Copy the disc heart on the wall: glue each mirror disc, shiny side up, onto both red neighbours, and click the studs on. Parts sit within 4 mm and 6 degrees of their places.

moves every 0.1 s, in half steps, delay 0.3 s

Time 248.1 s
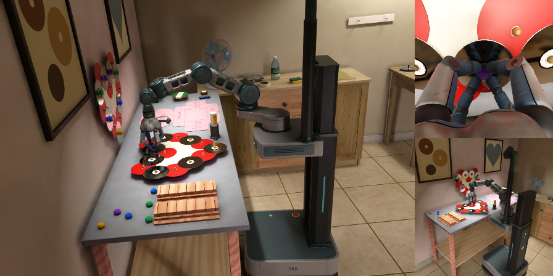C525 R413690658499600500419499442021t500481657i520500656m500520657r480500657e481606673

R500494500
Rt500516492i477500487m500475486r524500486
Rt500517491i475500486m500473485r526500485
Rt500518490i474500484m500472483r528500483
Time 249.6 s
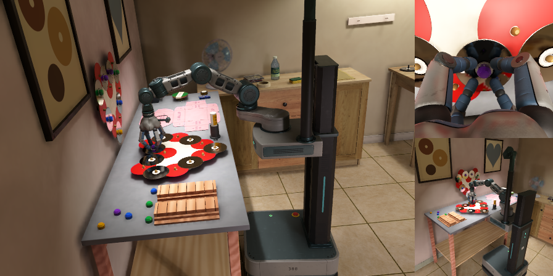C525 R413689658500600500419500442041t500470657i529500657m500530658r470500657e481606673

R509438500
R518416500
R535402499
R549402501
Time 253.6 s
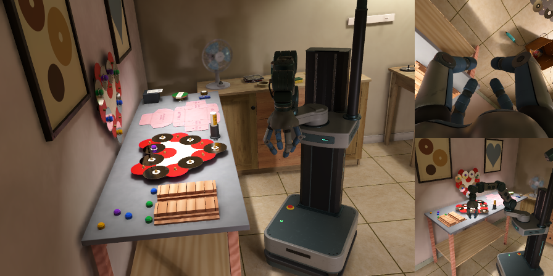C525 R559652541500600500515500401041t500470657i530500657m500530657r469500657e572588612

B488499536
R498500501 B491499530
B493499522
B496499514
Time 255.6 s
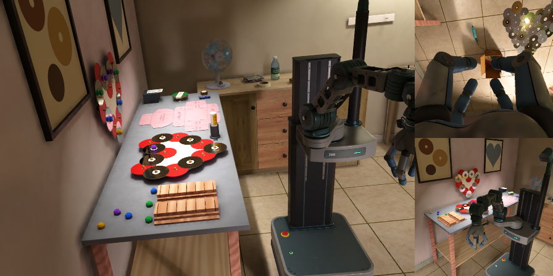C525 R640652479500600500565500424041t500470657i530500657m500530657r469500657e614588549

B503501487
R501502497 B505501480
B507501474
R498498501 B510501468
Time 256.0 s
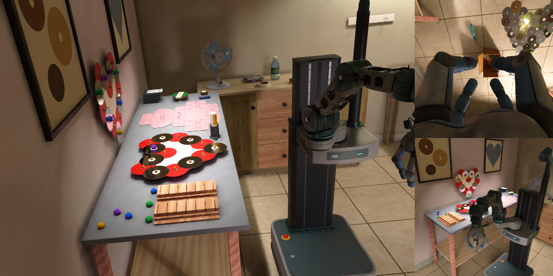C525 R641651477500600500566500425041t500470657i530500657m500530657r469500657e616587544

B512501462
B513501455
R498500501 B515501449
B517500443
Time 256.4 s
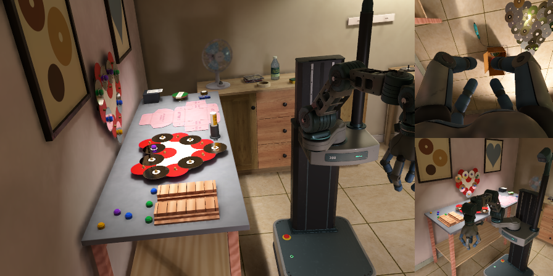C525 R628652472500600500560500420041t500470657i530500657m500530657r469500657e610587542

B518500437
R497500499500502500500 B520500432
Re496506500 B521500427
B522499422
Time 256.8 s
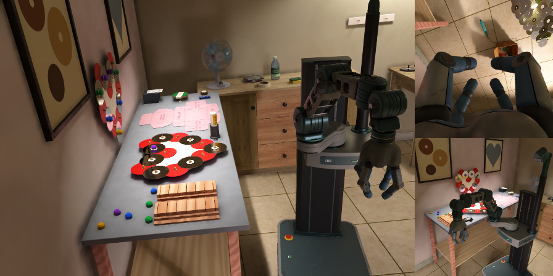C525 R604652466500600500547500412041t500470657i530500657m500530657r469500657e597587538

B523499417
B525499415
R500500500 B526498413
R498500501 B526498410
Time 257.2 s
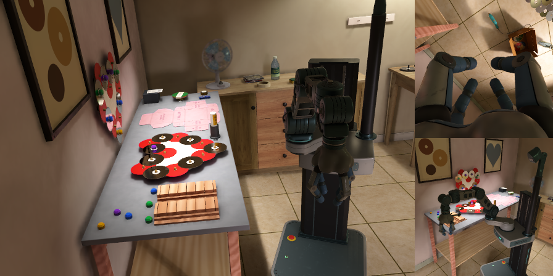C525 R574652464500600500530500404041t500470657i530500657m500530657r469500657e577588536

B526498409
B526498410
B526497410
B526497411
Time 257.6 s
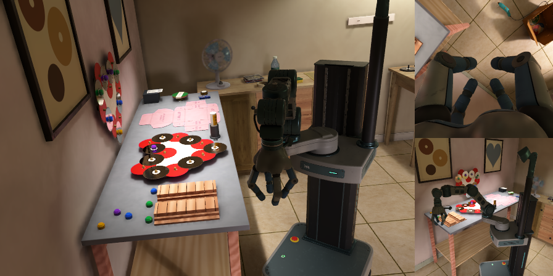C525 R528652472500600500502500400041t500470657i530500657m500530657r469500657e554588539

B526497413
B525497417
B525497419
B524497423
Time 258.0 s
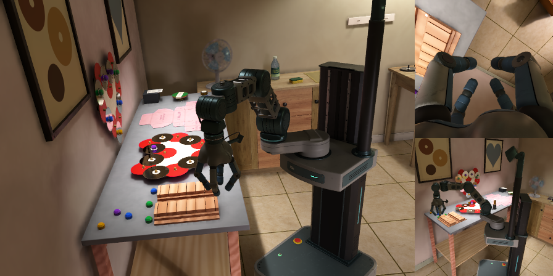C525 R489652491500600500476500403041t500470657i530500657m500530657r469500657e532588549

B523498427
B521498433
B520498437
R502500499 B519498441
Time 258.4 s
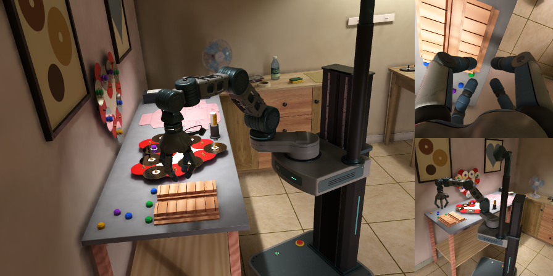C525 R457652517500600500453500411041t500470657i530500657m500530657r469500657e513588563

B517498447
B515498453
B513498459
B512498464
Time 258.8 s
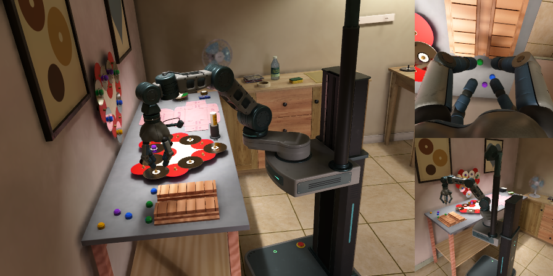C525 R440652539500600500439500421041t500470657i530500657m500530657r469500657e501588578

B510499470
R499500498 B507499477
R501498497 B505499483
R503498496500498500500 B504499488
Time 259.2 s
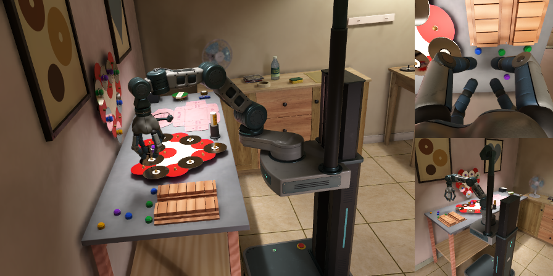C525 R429652559500600500429500430041t500470657i530500657m500530657r469500657e494588589

hold
hold
hold
R500500500
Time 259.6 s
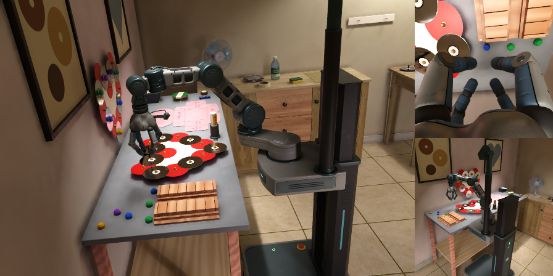C525 R424652567500600500425500434041t500470657i530500657m500530657r469500657e492588593

hold
hold
hold
R492510484500504500500 B500500500
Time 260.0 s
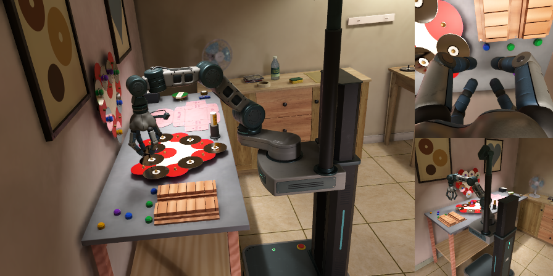C525 R425652567500600500425500433041t500470657i530500657m500530657r469500657e492588593

R484522466500508500500
R471540439500512500500
R462554421500516500500
R458566407500520500500
R456572403500522500500
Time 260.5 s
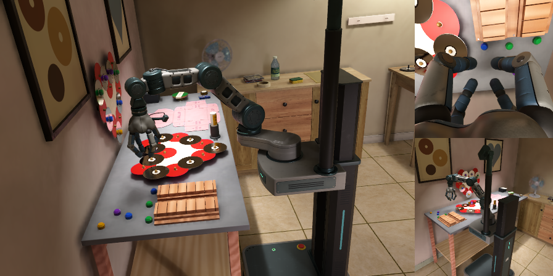C525 R423654564500600500423500436041t500470657i530500657m500530657r469500657e490590591

R456578403499522503500
R457582410499522503500
R462584421501522502500
R469584435501520502500
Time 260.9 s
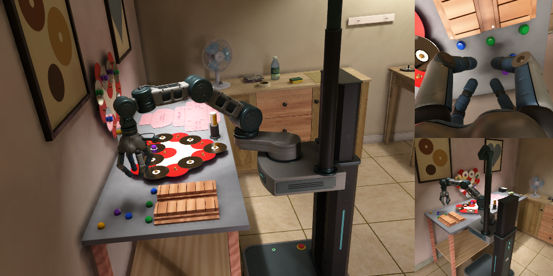C525 R415667545501600500415501447041t500470657i530500657m500530657r469500657e479599577

R479568455499514503500e480558463
R488546475499508503500
R494522492498504501500
hold
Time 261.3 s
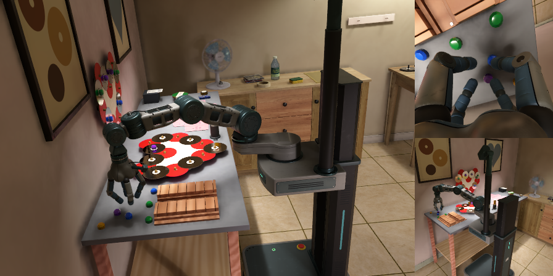C525 R407685528501600501408501461041t500470657i530500657m500530657r469500657e470614561

R498500501
hold
R500502500
R500512500
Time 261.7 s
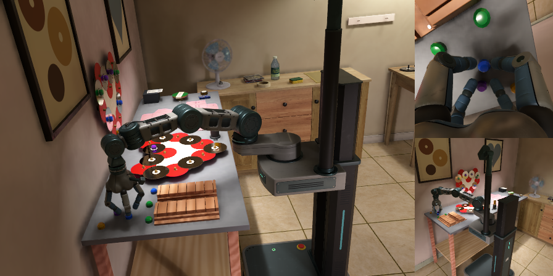C525 R405691525501600500406501465041t500470657i530500657m500530657r469500657e468619558

R501524502
R501530502
R500526500
R500516500
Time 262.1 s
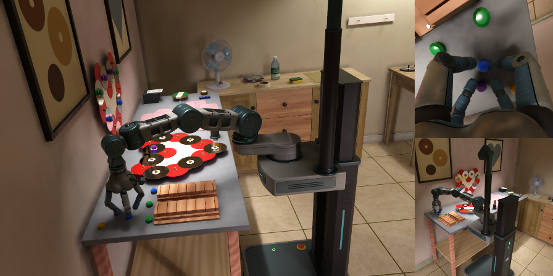C525 R405692525500600500406500465041t500470657i530500657m500530657r469500657e468620558

hold
hold
hold
Rt500504500i496500500m500495500r505500500
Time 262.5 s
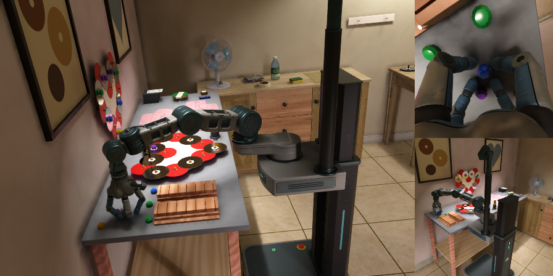C525 R405697525501600500406500465041t500470657i530500657m500530657r469500657e468621558

hold
Rt500504500m500495500r505500500
Rt500504500i496500500m500495500r505500500
Rt500504500i496500500m500495500r505500500
Rt500504500i496500500m500495500r505500500
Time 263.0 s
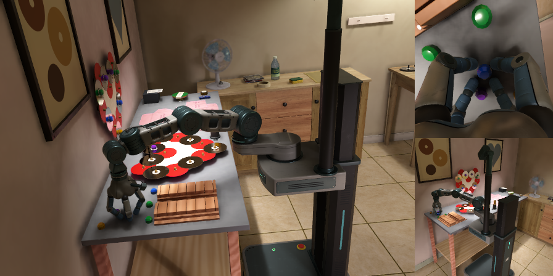C525 R405698525500600500406500465035t500473657i528500657m500527658r472500657e468621558

Rt500504500i496500500m500495500r505500500
Rt500504500i496500500m500495500r505500500
Rt500499500i501500500m500500499r505500500
Rt500503498i495500498m500494497r505500497
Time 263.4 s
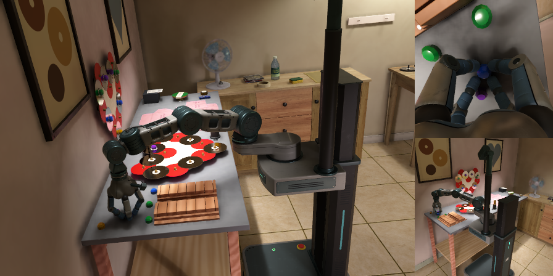C525 R405698525500600500406500465025t500477657i524500657m500522658r478500657e468621558

Rt500507496i489500495m500488494r510500494
hold
hold
hold
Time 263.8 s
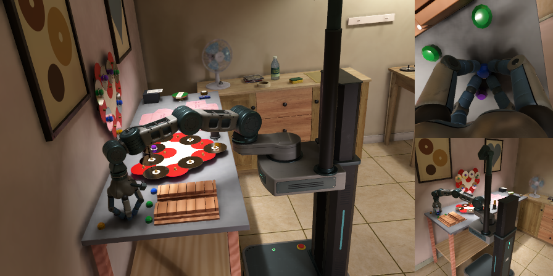C525 R405698525500600500406500465023t500479657i522500657m500520658r481500658e468621558

R500480500i489500495m500488495r510500496
R500458500t500507498
R501434502t500507497m500488494r510500495
R506424508r511500495
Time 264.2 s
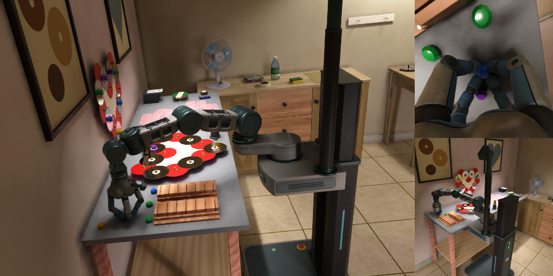C525 R405697525501600500406500465021t500479657i522500657m500520657r481500657e468621558

R523432534i488500495m500487494
R541448563t500508497i487500494
R554464590i486500493m500486493r513500494
R563476601t500509496m501485492r513500493e559434596
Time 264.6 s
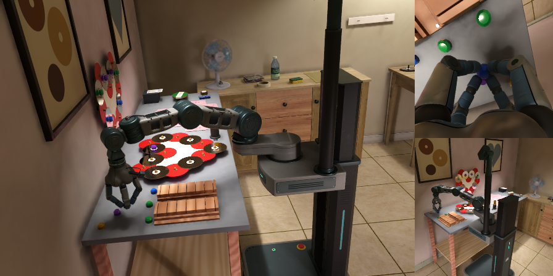C525 R406683526500600500407500464021t500479657i522500657m500519657r481500657e469616559

R570484604i486500493e563442596
R570486606
R568490605
R568494605
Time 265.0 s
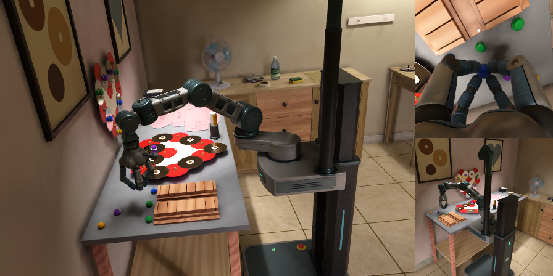C525 R418677545499600500407499465021t500480657i521500657m500519657r481500657e479601576

R568498605
R568504605
R568510605
R568514605
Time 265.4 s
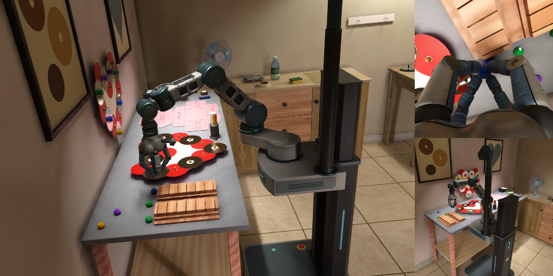C525 R433675568500600500406499465021t500480657i521500657m500519657r482500657e494590594

R568516605
R566518602
R561522595
R553528583
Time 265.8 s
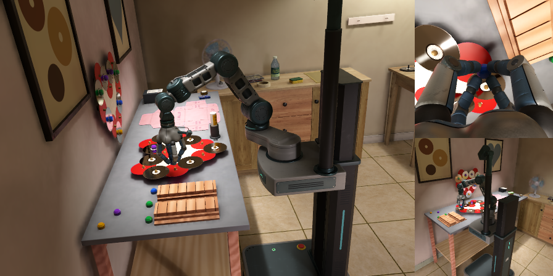C525 R447677590500600500407500465021t500480657i521500657m500519657r482500657e508583608

R537530560e529502528
R523528535
R510518515
hold
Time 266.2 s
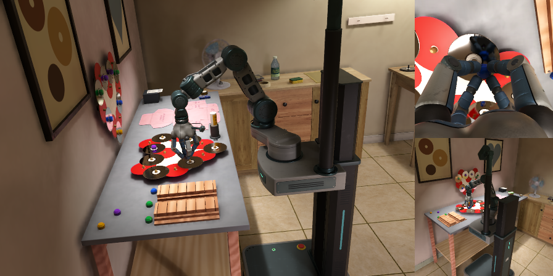C525 R459682609500600500407500465021t500480657i521500657m500519657r482500657e520579618

hold
Rm501485493
R500500500t500511495i482500491m501482491r516500492
R500508500t500517491i474500485m501474485r524500486
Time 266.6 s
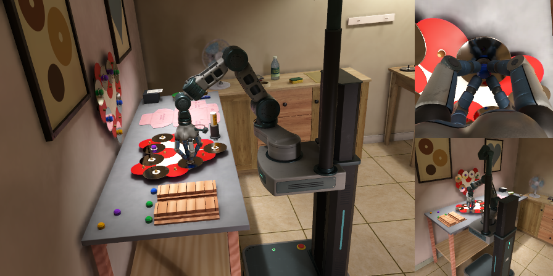C525 R461686612500600500407500464021t500480657i521500657m500519657r482500657e521580620

R503518501i473500484m501473484r525500485
R503522501m501473484
R501522502m501473484
R500520500
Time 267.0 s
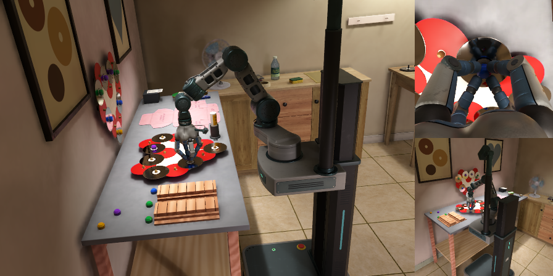C525 R462687612500600500407500465020t500480656i521500657m500519657r482500657e521581620

R502522499
R502528499500500500500
R503532501t500517491i475500485r526500484
R503532501
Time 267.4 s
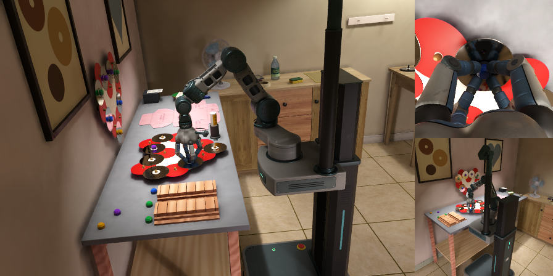C525 R461690613500600500406500465020t500480656i520500656m500519657r482500656e519582620

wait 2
R503520501
R503510501
R503500501
R503494501
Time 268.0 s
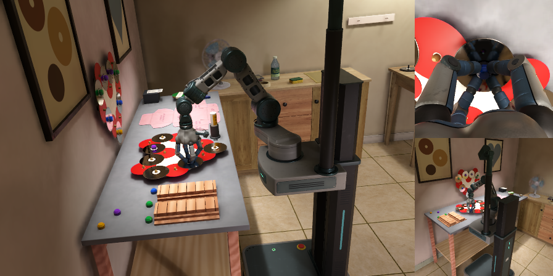C525 R461691613499600500406499465019t500480656i520500656m500519657r482500656e519582620

R503494501
hold
hold
hold
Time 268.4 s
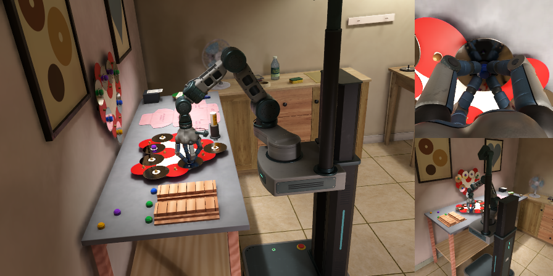C525 R461690613500600500406500465020t500481656i520500656m500519657r482500656e519582620

Rt500513494i480500490m500479488r520500489
Rt500504498i493500497m500492497r507500497
Rt500499500i501500500m500501500r499500500
Rt500497500i503500500m500503500r497500500
Rt500496499i505500499m500505499r496500499
Rt500491500i508500500m500510499r490500500
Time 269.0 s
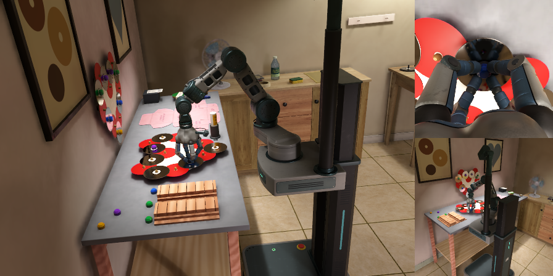C525 R462690613500600500406500465021t500479656i521500656m500520657r481500657e519581620

Rt500493501i506500501m500509500
hold
R499496498m500502501r497500501
R498480496i501500501
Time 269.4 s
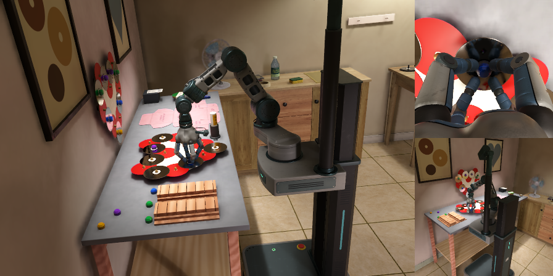C525 R462689613500600500406500465036t500472656i528500656m500527657r474500657e519581620

R493464490
R470462465501502502500
R443470436499502503500
R426482414499502503500
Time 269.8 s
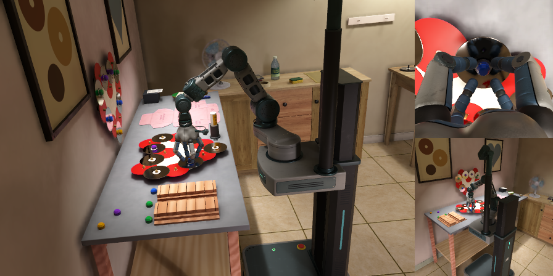C525 R462687612500600500406500465042t500470657i530500657m500531658r470500657e520581620

R420488405499502503500
R416492403499502503500
R416494403500502504500
R416498403498502505500e431540444
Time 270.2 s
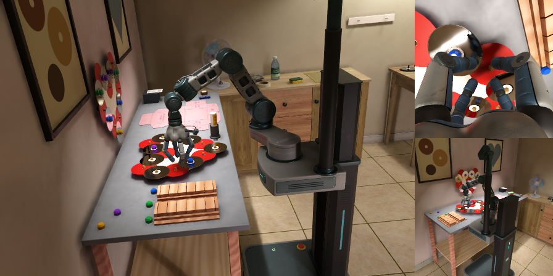C525 R449681598498600499406498466042t500470657i530500658m500531658r469500658e514581615

R419498404498502505500
R417500404
R416502403498502505500
R416504403
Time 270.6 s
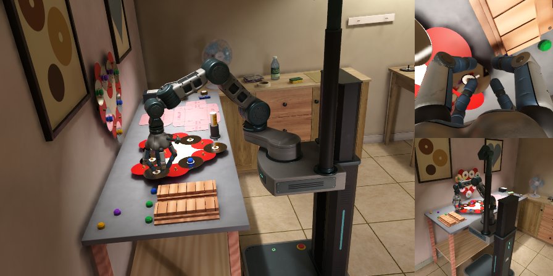C525 R431679577496600499405496468042t500470657i530500658m500531658r469500658e499588603

R417502404498502505500
R416504403498502505500
R419510404499502507500
R427528415
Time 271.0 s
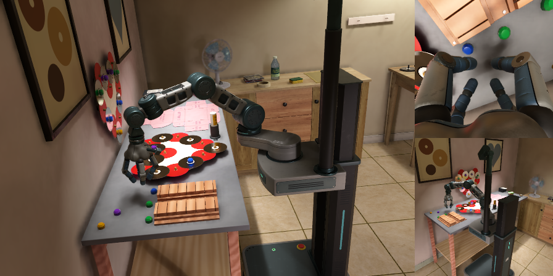C525 R413680556494600498405494469042t500470657i530500658m500531658r469500658e483598588

R441546431500502504500
R459552455500502504500
R476542478
R490522494
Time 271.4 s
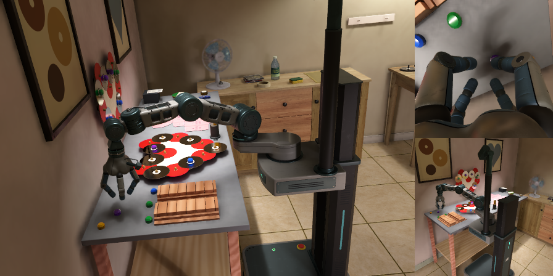C525 R397684537492600498405492470042t500470657i530500658m500531658r469500658e470612569

R496508500499500503500
R500500500
hold
R501502502
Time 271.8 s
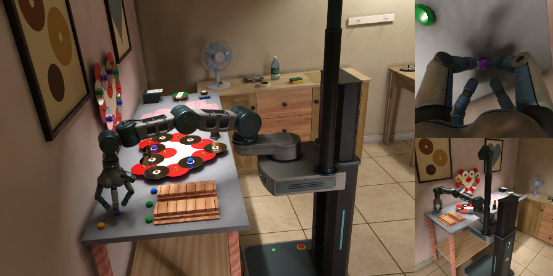C525 R393691533491600498405490471042t500470657i530500658m500531658r469500658e465622561

R500514500
R500524500
R500528500
R500526500
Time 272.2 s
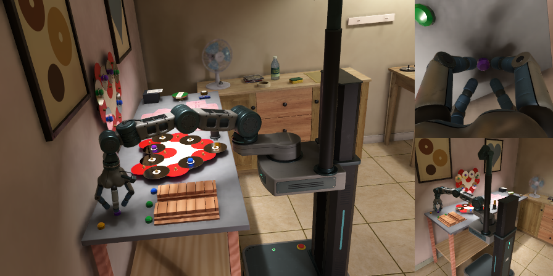C525 R393691533490599497405489471042t500470657i530500658m500531658r469500658e466621562

R499516498
hold
hold
hold
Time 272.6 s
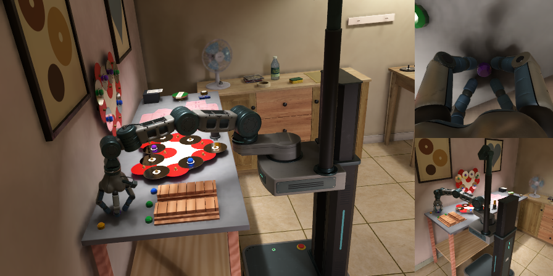C525 R393697533490599497405490471042t500470657i530500658m500531658r469500658e465623562

Rt500504501i495500500m500494500r505500500
hold
Rt500504501i494500500m500494500r506500500
Rt500506500i494500500m500494500r506500500
Rt500506500i494500500m500494500r505500500
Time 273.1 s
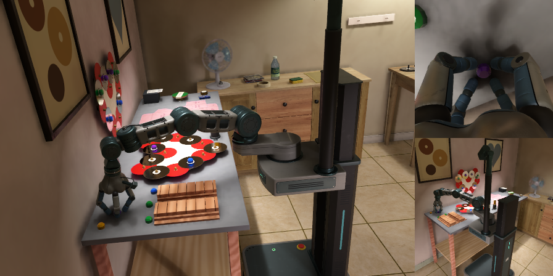C525 R393697532490599497405489471037t500472658i528500658m500528658r472500658e465623562

Rt500506500i494500500m500494500r506500500
Rt500506500i494500500m500494500r506500500
Rt500503498i496500498m500496498r503500498
Rt500506496i491500495m500490495r509500495
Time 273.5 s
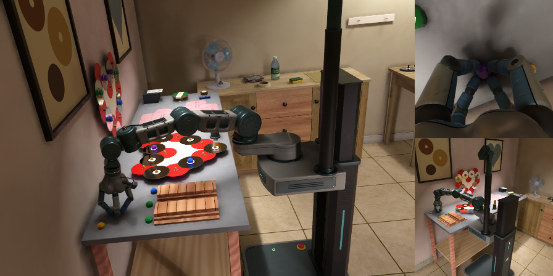C525 R393697532490599497405489471024t500478658i522500658m500521658r478500658e465623562

Rt500510494i485500492m500484491r514500492
Rt500511495i484500492m500483491r516500492
Rr515500493
hold
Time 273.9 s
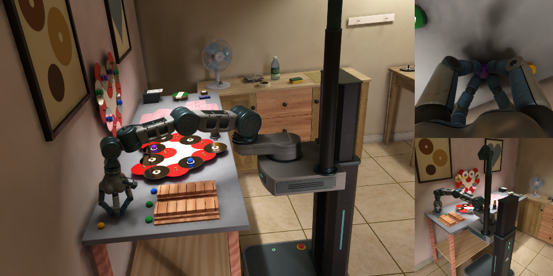C525 R392697532490599497405489471021t500480657i520500658m500520658r480500657e465623562

Rm500485492
hold
R500496500
R500480500e501500502
R501460502
R503442512
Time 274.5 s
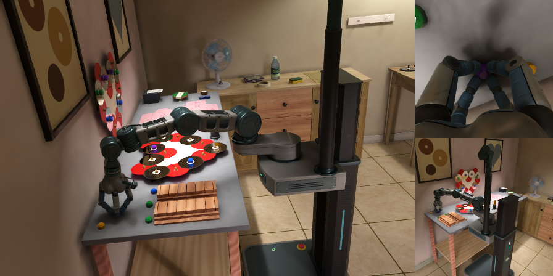C525 R393697532490599497405489471020t500480657i520500657m500519657r480500657e465623562

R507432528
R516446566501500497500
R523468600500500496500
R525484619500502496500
